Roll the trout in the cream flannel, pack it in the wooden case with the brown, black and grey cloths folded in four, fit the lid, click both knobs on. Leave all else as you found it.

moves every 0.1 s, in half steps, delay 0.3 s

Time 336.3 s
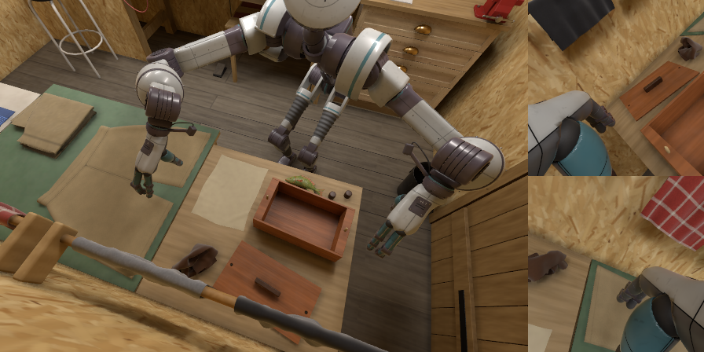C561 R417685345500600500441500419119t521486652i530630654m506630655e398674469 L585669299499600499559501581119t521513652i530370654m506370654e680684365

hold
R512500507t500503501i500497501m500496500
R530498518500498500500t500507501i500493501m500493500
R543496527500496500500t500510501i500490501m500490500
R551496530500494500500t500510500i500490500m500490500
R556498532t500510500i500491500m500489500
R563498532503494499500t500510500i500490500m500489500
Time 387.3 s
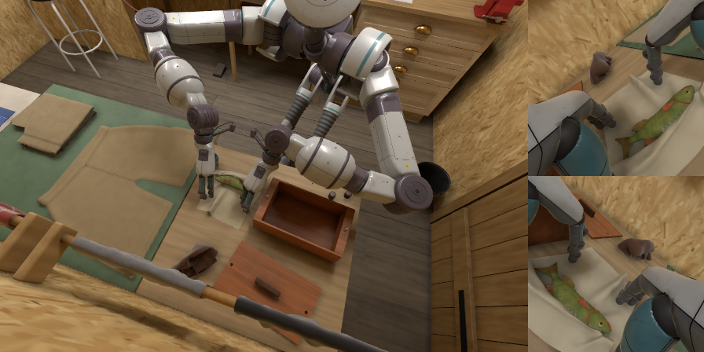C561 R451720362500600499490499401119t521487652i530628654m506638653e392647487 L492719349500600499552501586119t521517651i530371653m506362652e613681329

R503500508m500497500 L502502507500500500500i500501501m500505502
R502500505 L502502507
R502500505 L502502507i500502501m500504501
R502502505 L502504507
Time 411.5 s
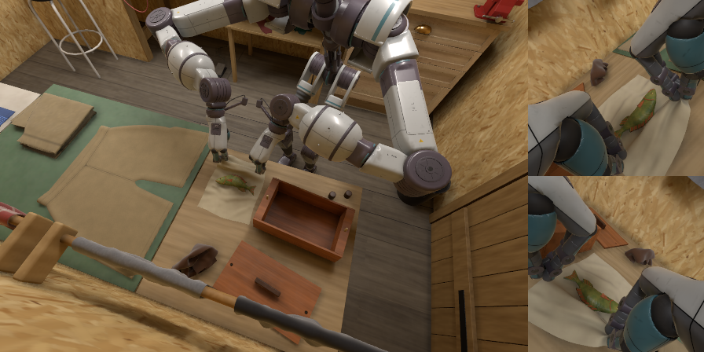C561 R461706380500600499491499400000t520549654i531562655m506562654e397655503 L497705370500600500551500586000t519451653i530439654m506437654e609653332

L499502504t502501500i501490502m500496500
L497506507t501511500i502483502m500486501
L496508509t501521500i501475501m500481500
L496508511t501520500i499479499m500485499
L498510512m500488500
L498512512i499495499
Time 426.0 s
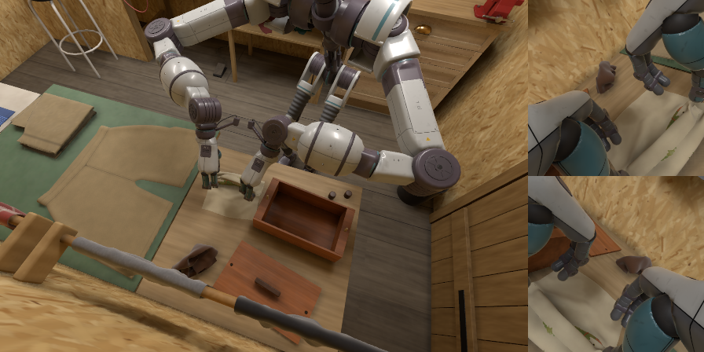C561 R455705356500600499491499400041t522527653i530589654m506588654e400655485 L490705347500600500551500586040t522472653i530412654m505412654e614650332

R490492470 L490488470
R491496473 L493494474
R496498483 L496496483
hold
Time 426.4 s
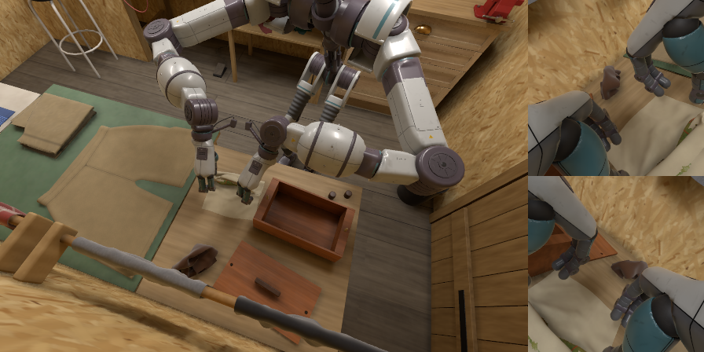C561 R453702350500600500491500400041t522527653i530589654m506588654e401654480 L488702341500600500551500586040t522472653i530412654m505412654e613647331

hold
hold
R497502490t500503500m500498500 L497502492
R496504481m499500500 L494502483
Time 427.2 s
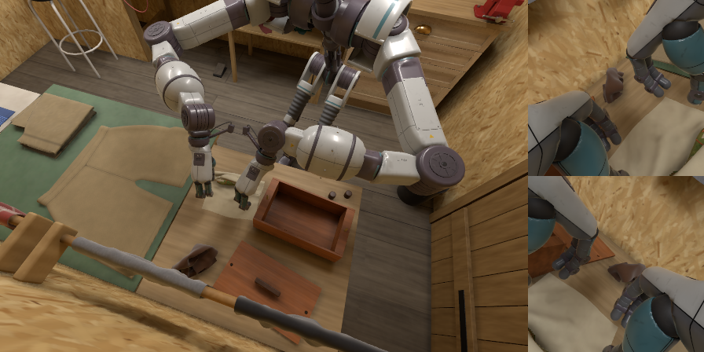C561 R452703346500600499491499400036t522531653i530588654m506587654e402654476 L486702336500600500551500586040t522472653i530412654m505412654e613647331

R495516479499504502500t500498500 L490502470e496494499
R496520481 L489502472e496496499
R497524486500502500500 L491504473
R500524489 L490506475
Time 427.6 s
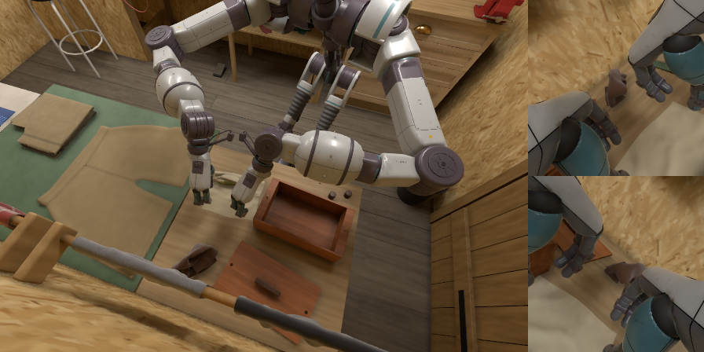C561 R451706340499600500488500401036t521530653i530587655m506586654e404656471 L483702330500600500551500586040t522472653i530412654m505412654e612646331

R500526494 L491508478
R500528496 L493508480
R498528495 L492510482
R500528496 L492512486
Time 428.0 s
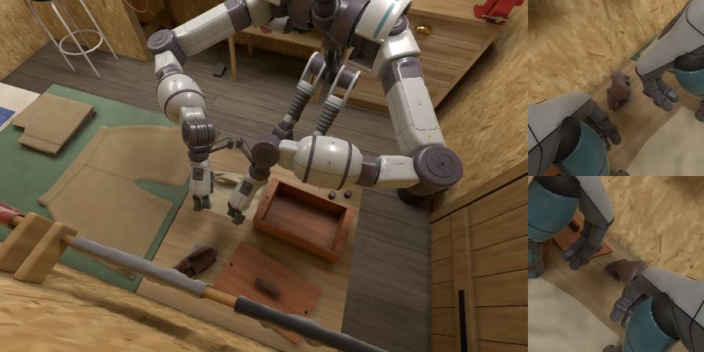C561 R451712338499600500487500401036t521530653i530586655m506586654e405658470 L481703324501600500551500586040t522472653i530412654m505412654e611647331

R499528497 L496510488
R500524500 L497508490
R499514502
hold
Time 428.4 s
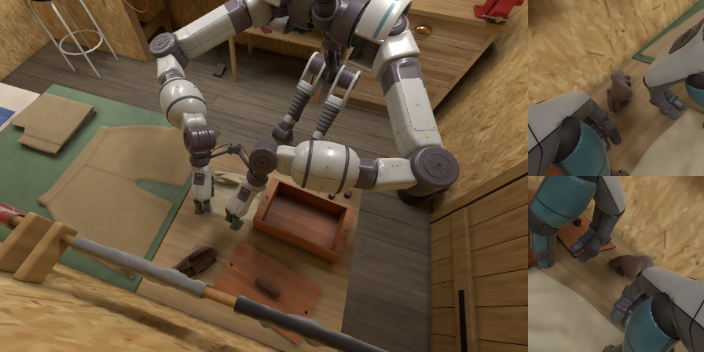C561 R451718337500600500487500401036t521530653i530586655m506586654e406661469 L480705321500600500551500586040t522472653i530412654m505412654e610648331

hold
R500502500
Rt500501500i500498500m500498500
Rt500504500i500495500m500495500
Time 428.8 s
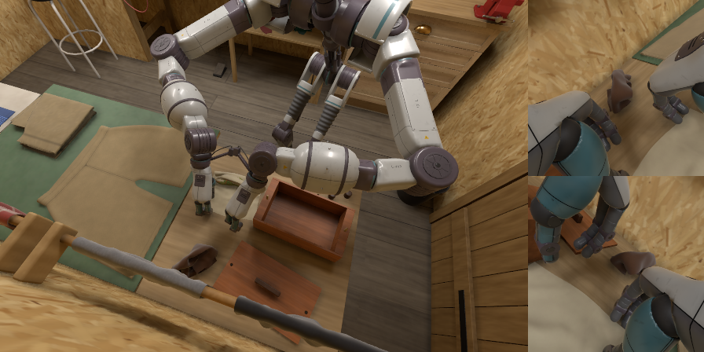C561 R451719337499600500487500401036t522530653i530586655m506586654e407662470 L480706321500600500551500586040t522472653i530412654m505412654e610648331

hold
Rt500504500i500495500m500495500
Rt500504500i500495500m500495500
Rt500504500i500495500m500495500
Rt500504500i500495500m500495500
Rt500505500i500495500m500495500
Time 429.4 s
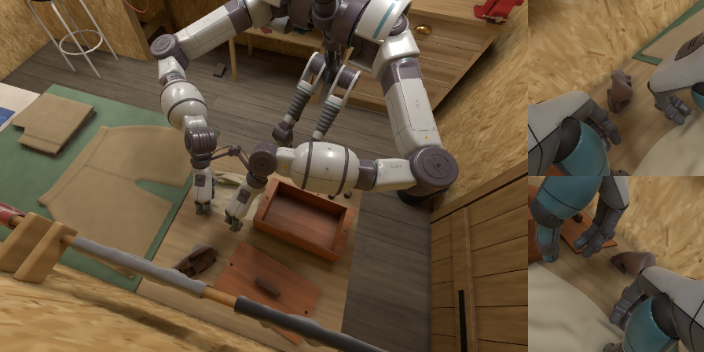C561 R451719337499600500487500401027t522533653i530581655m506580654e407662469 L480706321500600500551500586040t522472653i530412654m505412654e610648331

Rt500505500i500495500m500495500
Rt500505500i500494500m500495500
Rt500506500i500494500m500495500
Rt500506500i500494500m500495500
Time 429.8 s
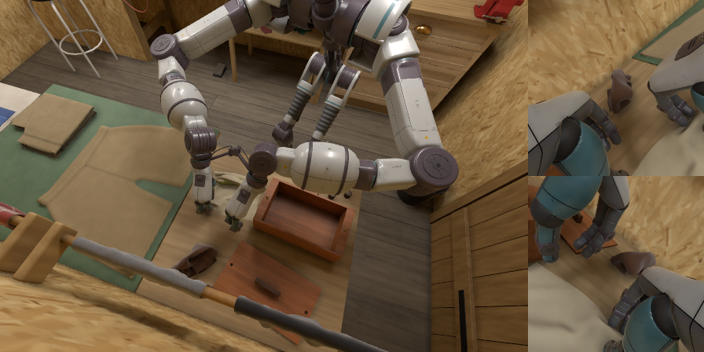C561 R451719337499600500487500401015t522538654i530574655m506573655e407662469 L480706321500600500551500586040t522472653i530412654m505412654e610648331

Rt500507500i500494500m500495500
Rt500507500i500494500m500495500
Rt500508499i500494499m500495500
Rt500509499m500495500
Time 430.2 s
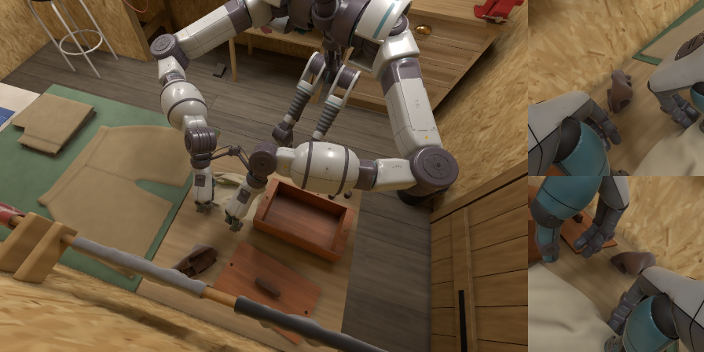C561 R451719337500600500487500401004t522543654i530567655m506567655e407662469 L480706321500600500551500586040t522472653i530412654m505412654e610648331

Rt500509499
Rt500509497i500494498m500498499
Rt502521493i499486495m501494497
Rt503531487i498479491m501490495
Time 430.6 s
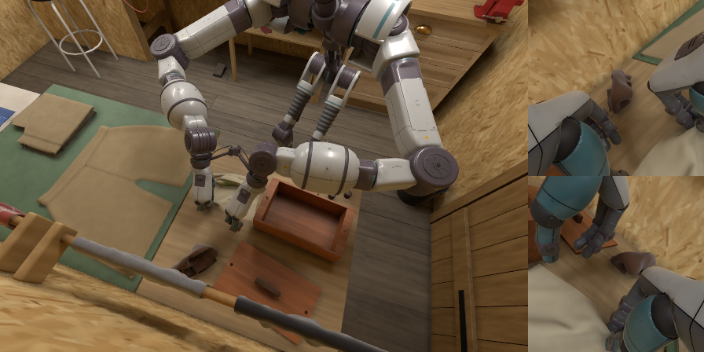C561 R451719337500600500487500401000t521546655i530564655m506562655e407662469 L480706321500600500551500586040t522472653i530412654m505412654e610648331

Rt504534486i498477490m501490495
hold
hold
hold
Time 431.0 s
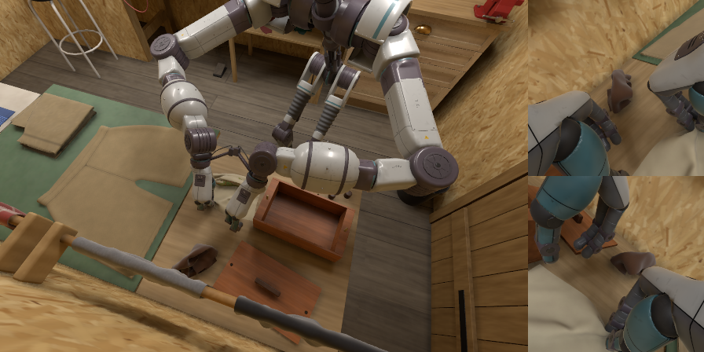C561 R451719337500600500487500401000t522546655i531561654m506560654e407662469 L480706321500600500551500586040t522472653i530412654m505412654e610648331

hold
R498496499
R498488499
R500482500
R501478503 L500500500
R501476503
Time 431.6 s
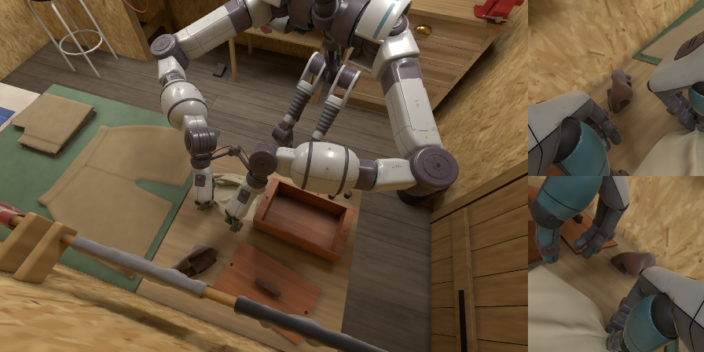C561 R450718337499600500487500401000t521547655i529562655m506560654e406661469 L480706321500600500551500586040t522472653i530412654m505412654e610648331

R500476504
R502476507
R503474510
R502474511
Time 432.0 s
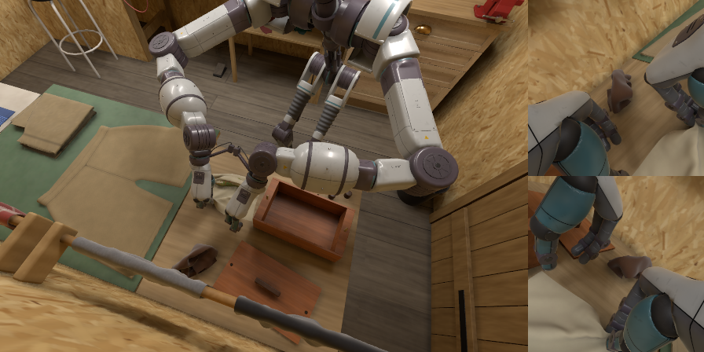C561 R451714337499600500487499401000t521547655i529562655m506560654e406659470 L480706321500600500551500586040t522472653i530412654m505412654e610648331

R501474513
R503476516
R504480519
R504482519
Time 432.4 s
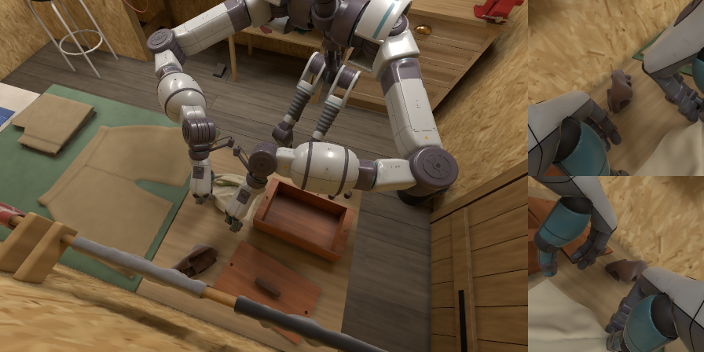C561 R451707340499600499487499401000t521546655i529562655m506560654e404657471 L480706321500600500551500586040t522472653i530412654m505412654e610648331

R504484519
R503486516
R501488513
R499494508
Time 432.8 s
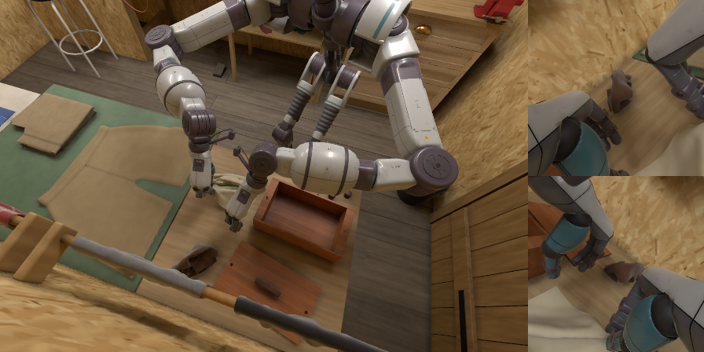C561 R452703344499600499487499401000t521546655i529562655m506560654e403655474 L480706321500600500551500586040t522472653i530412654m505412654e610648331

hold
R502500501
hold
hold
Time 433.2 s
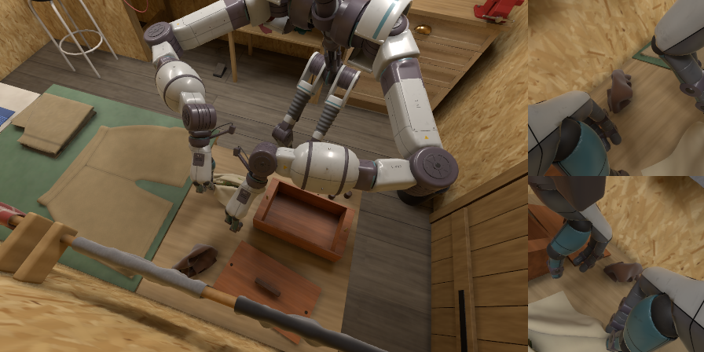C561 R452702346499600499487499401000t521546655i529562655m506560654e402654476 L480706321500600500551500586040t522472653i530412654m505412654e610648331

hold
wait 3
R498500499500498500500 L500502511500502500500t500499500i500501500m500501500
R498500499500496500500 L500502522500504500500
R497500501500494500500 L501504526500506500500
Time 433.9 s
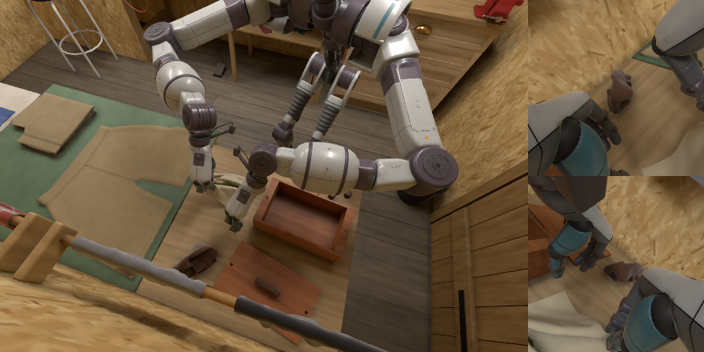C561 R452702346499600500487500401000t521546655i529562655m506560654e402654476 L480706321500600500551500586040t522472653i530412654m505412654e610648331

R499500502500492500500 L500508528500508500500e500498500
R499500502500490500500 L500512528500508500500
R497500501500490500500 L500514528502508501500
R497502501500490500500 L502516524502508501500
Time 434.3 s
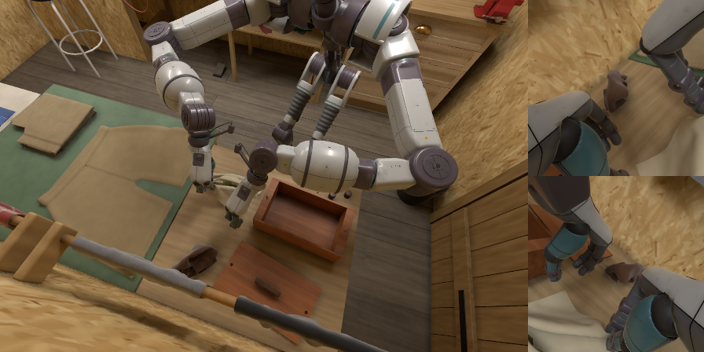C561 R452702346499600500490500400000t521546655i529562655m506560654e402654476 L480707325500600500554500584038t522471653i530413654m505413654e610649331

R497502501500490500500 L501518520500508500500
R497502501500490500500 L501520515500506500500
R497500501499488497500 L500522511
R499500502499488497500 L500524506
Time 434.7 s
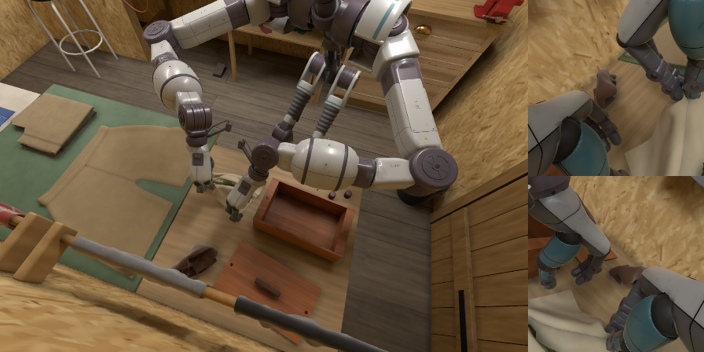C561 R452702346499600500498500400000t521546655i529562655m506560654e401653477 L480710331500600500559500580038t522471653i530413654m505413654e611650332

R499500502500490500500 L500526504
R497502501500492500500 L501526503
R500500500500494500500 L501522503e497504501
R500500500 L501514503
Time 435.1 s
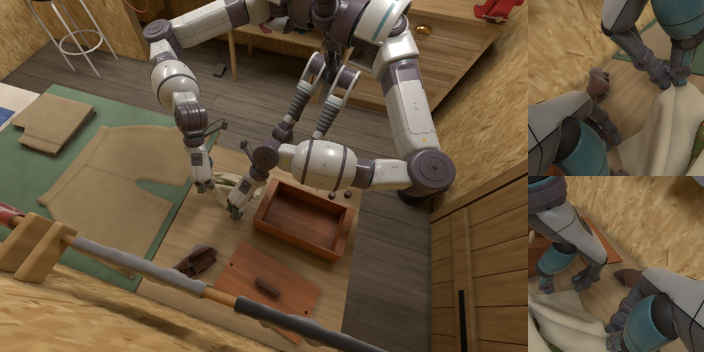C561 R451702347500600499508499400000t521546655i529562655m506560654e401653479 L480716333500600500561500579038t522471653i530413654m505413654e611653332

hold
hold
Li500500501
hold
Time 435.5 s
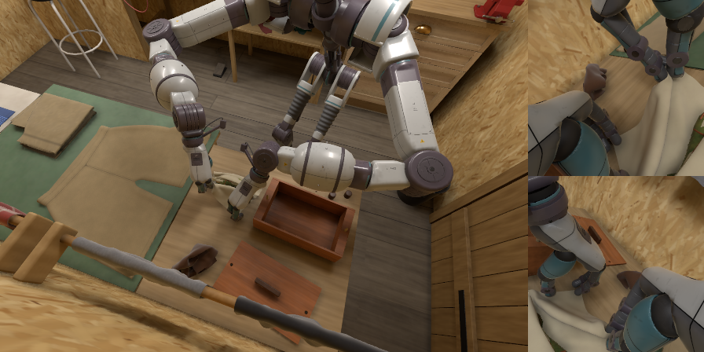C561 R451702347500600499510499401000t521546655i529562655m506560654e401653479 L480718333500600500561500579038t522471653i530413654m505413654e611654333

hold
L500506500
hold
hold
Lt500497500i500504500m500503500
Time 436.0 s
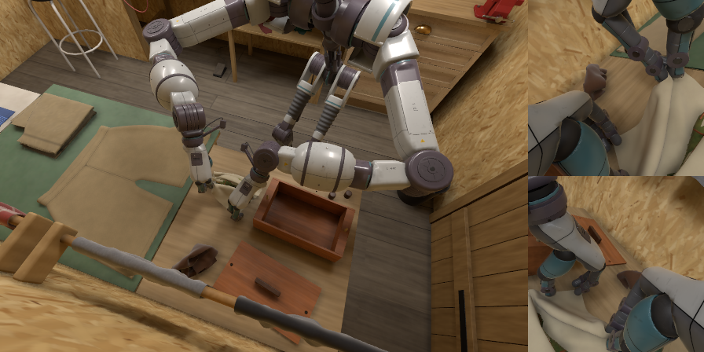C561 R451702347500600499510499401000t521546655i529562655m506560654e401653479 L480718333499600500561501579037t521471653i530413655m505413654e611654333

Lt500495500i500506500m500505500
Li500506500
Lt500496500i500507500m500505500
Lt500496500i500506500m500505500
Lt500496500i500507500m500505500
Lt500496500i500507499m500505500
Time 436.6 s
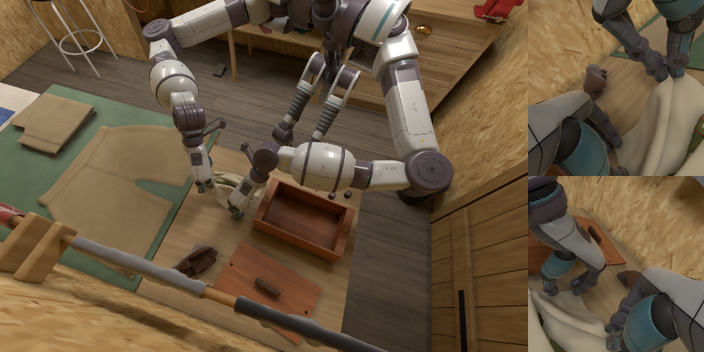C561 R451702347500600499510499401000t521546655i529562655m506560654e401653479 L480718333499600500561501579027t522466653i529419655m505418654e611654332

Lt500496500i500507499m500505500
Lt500496500i500506500m500505500
Lt500495500m500505500
Lt500495500i500505500m500505500
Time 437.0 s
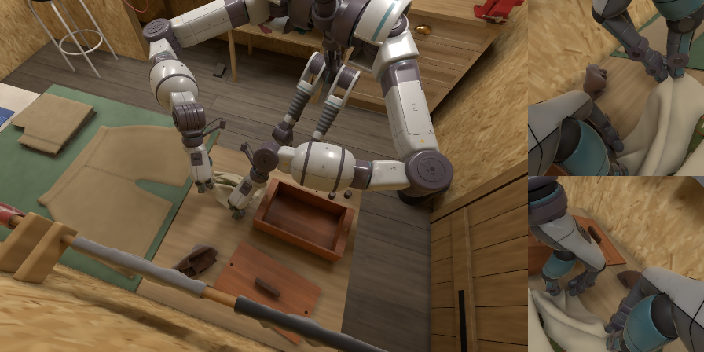C561 R451702347500600499510499401000t521546655i529562655m506560654e401653479 L480718333499600500561500579015t522461653i529428654m506425654e611654332

Lt499495500i500506500m500505500
Lt499495500i500506500m500505500
Lt500495500i500506499m500505500
Lt500494500m500505500
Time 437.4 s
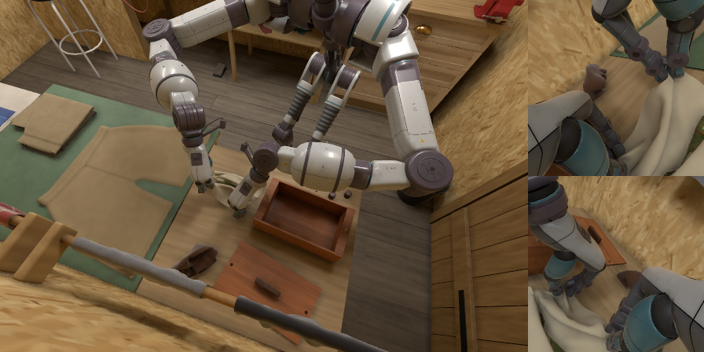C561 R451702347500600499510499401000t521546655i529562655m506560654e401653479 L480718333500600500561500579001t521455653i529435655m506432655e611654332

Lt500496500i500503499m500506500
Lt501488496i500511496m501503498
Lt503476491i499518493m501507496
Lt504467486i498524490m501508495
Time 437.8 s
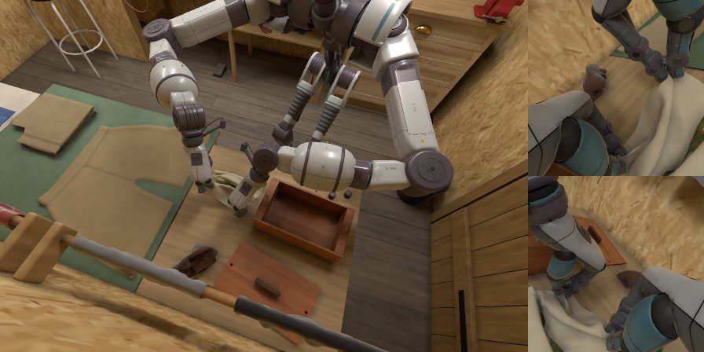C561 R451702347500600499510499401000t521546655i529562655m506560654e401653479 L480718333500600500561500579000t521453654i530435656m505438655e611653332

Lt505469487
hold
Lt505470487
hold
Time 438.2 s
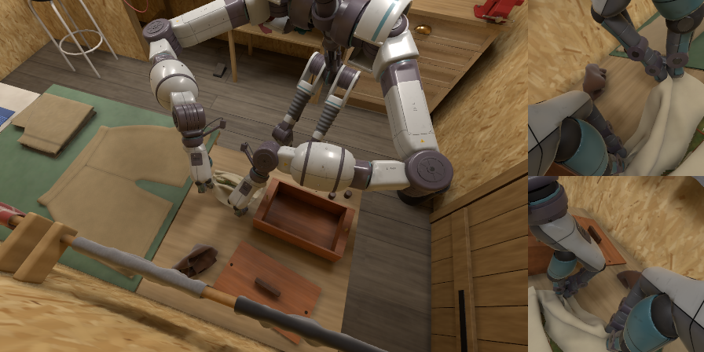C561 R451702347500600499510499401000t521546655i529562655m506560654e401653479 L480718333500600500561500579000t520450653i532438655m506441652e611654332

hold
R500502500 L503498499
R499502502 L504492500
R500500504 L504484500
L506478500
R503500503 L508478501
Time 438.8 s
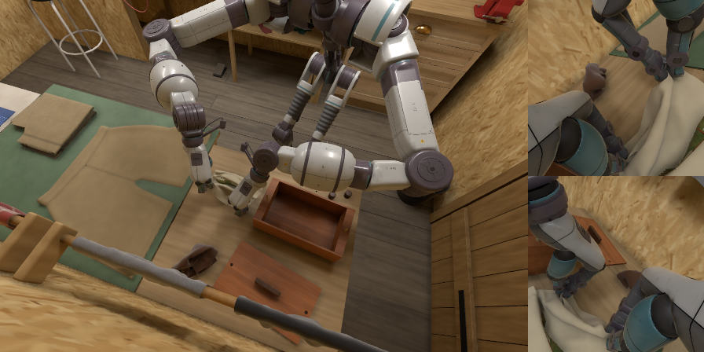C561 R451702347500600499510499401000t521546655i529562655m506560654e401653479 L481717333500600500561500579000t520450653i532438655m506441652e611653332

R503500503 L510478502
R500500504 L509478504
R500500504 L511478504
L512478507
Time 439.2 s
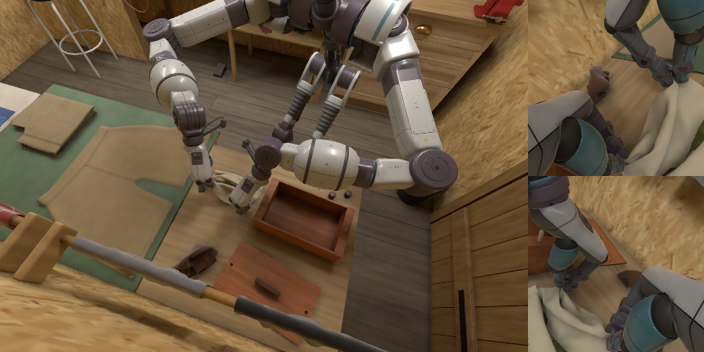C561 R451702348500600499510499401000t521546655i529562655m506560654e401653480 L482712334500600500561500579000t520450653i532438655m506441652e613651332

R501500503 L514478509e511482498
R501500503 L514480509
R501500503 L514480509
L515482510
